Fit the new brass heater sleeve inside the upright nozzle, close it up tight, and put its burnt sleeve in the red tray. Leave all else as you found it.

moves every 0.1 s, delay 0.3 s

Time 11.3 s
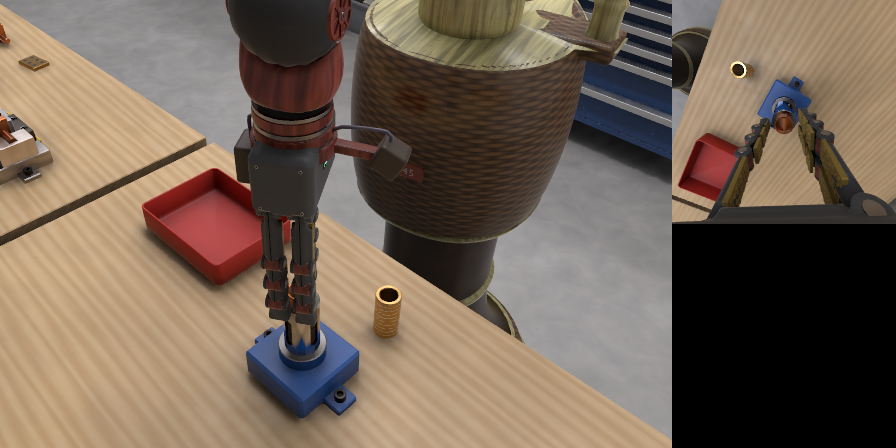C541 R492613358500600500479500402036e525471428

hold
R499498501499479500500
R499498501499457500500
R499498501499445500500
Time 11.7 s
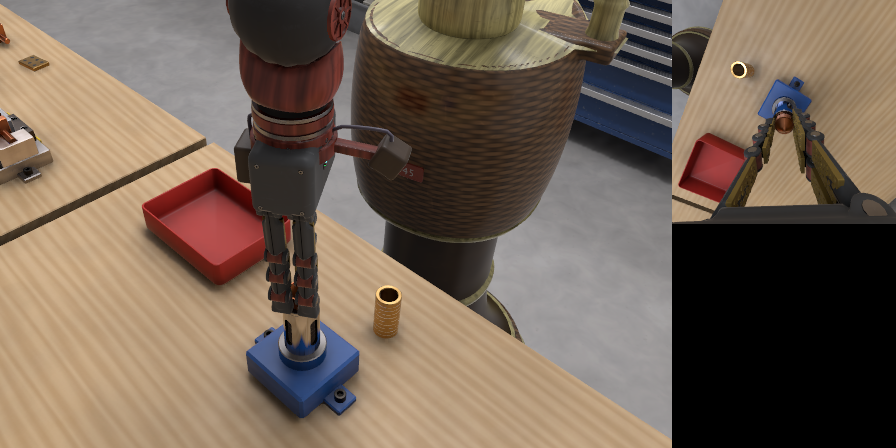C541 R492613358500600500479500402026e525471428

R500498501499445500500
R500498501499445500500
R500498501499445500500
R500498501499445500500
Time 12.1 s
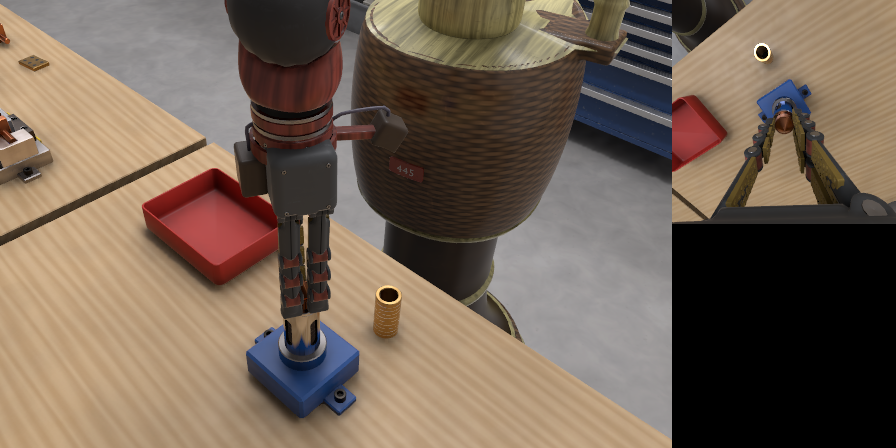C541 R492613358500600500544500410026e524471428

R500498501499445500500
R500498501499445500500
R500498502499445500500
R500498502499445500500
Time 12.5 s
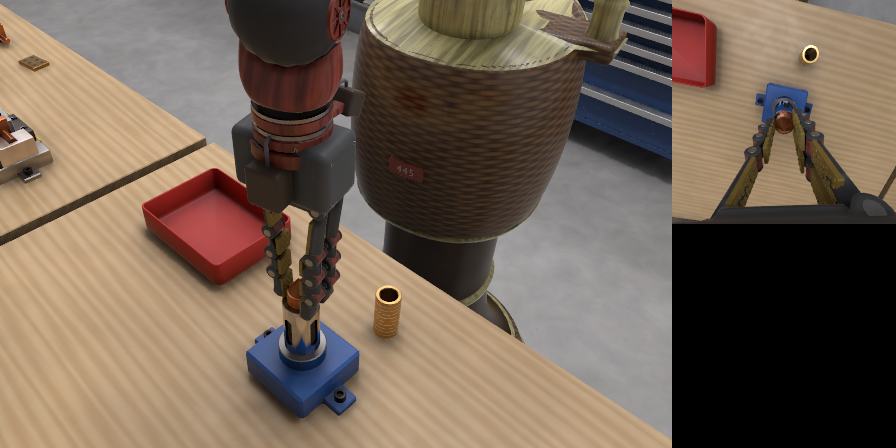C541 R492613358500600500594500466026e525471428

R500498502500445500500
R500498502500445501500
R500498502500445501500
R499498502500445501500
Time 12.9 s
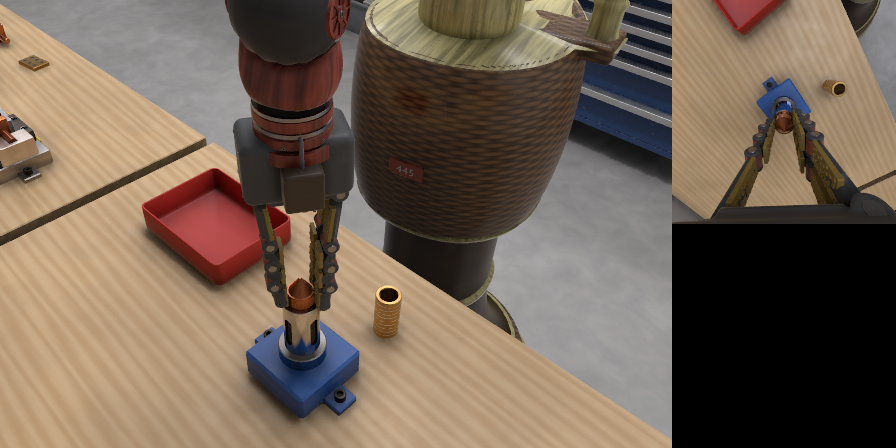C541 R492613358500600500591500541026e525471428

R499498502499445501500
R499498502499445501500
R499498502499445501500
R499498502499445501500
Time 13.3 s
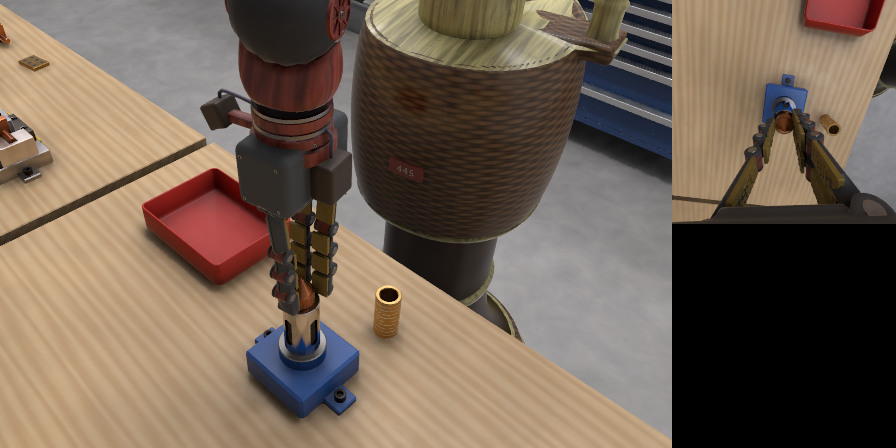C541 R492613358500600500546500589026e525472428

R499498502499445501500
R499498502499445500500
R499498502499448500510
R499498502499466500509
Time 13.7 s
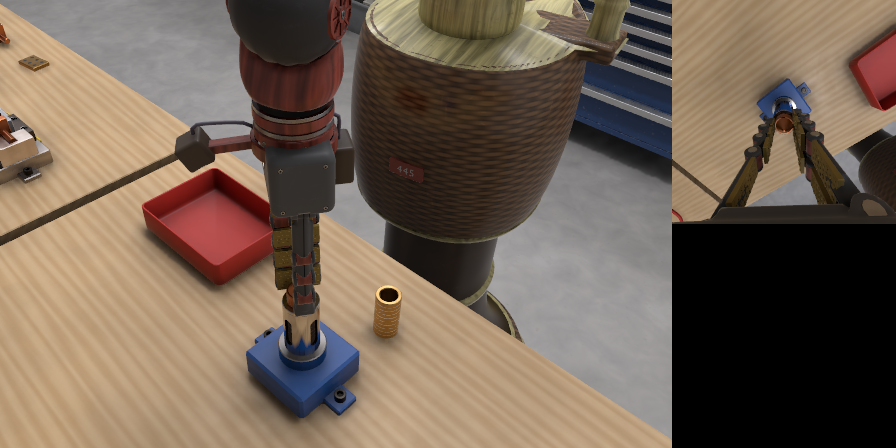C541 R492613358500600500472500596026e525472428

hold
hold
hold
R500498501500500500500
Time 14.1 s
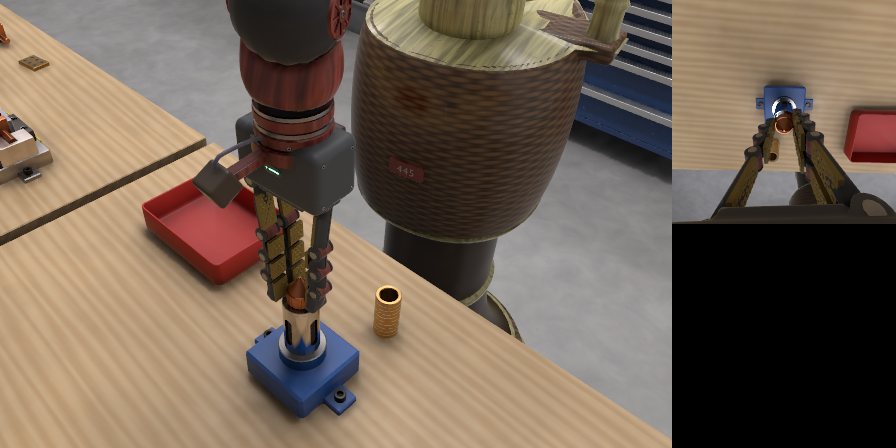C541 R492612358500600500423500564027e525472429

hold
hold
hold
hold
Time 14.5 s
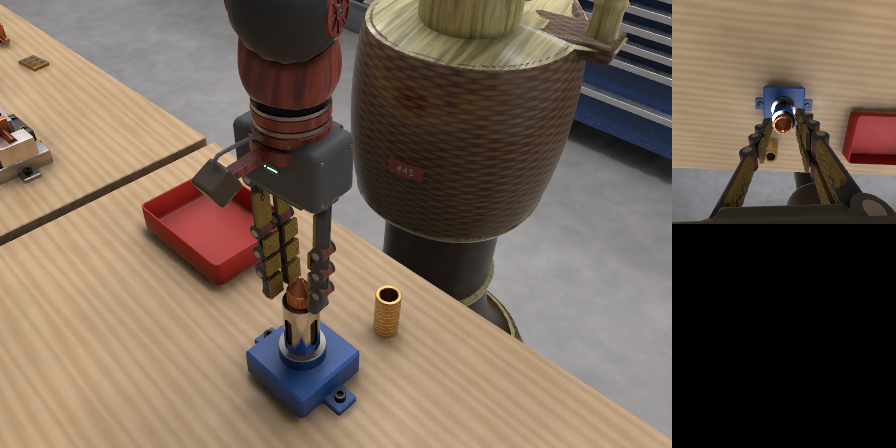C541 R492612358500600500423500564035e525471429

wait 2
R499498502
R499497502
hold
R500497502
hold
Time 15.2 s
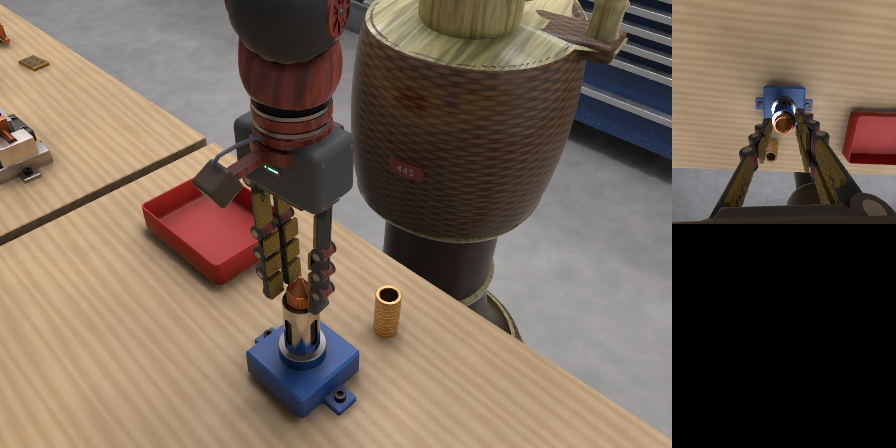C541 R491612358500600500423500564035e525472429

hold
R500499501500523500500
R500499501500546500500
R500498502500559500500
R500498502500560500500
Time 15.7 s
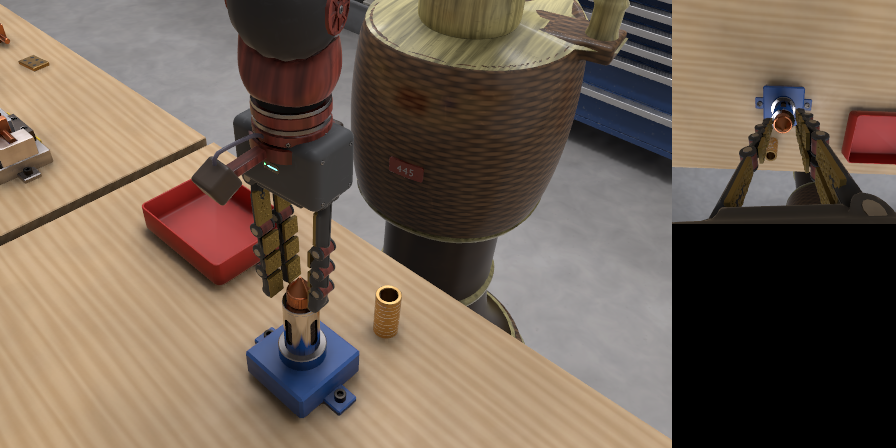C541 R492612358500600500424500566035e525471429

R500498502500560500500
R500499501500560500500
R499498501500560500500
R500498501500560499500
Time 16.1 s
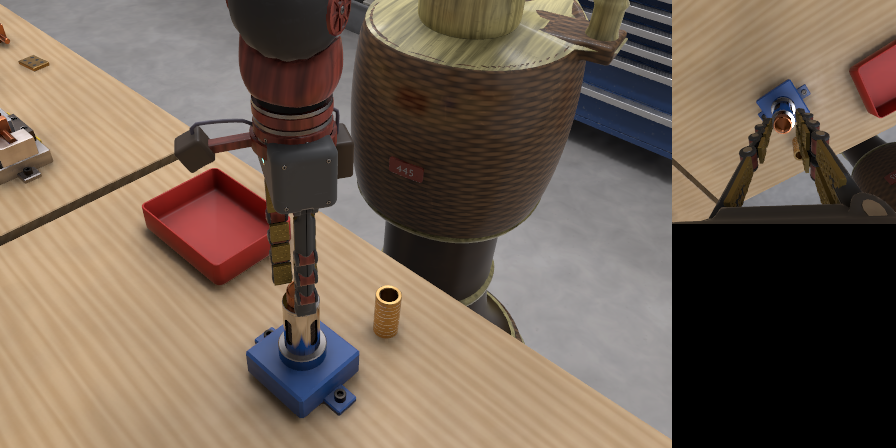C541 R492612358500600500484500599035e525471429

R500498501500560499500
R500498501500560500500
R499498502500560500500
R500498502500560500500
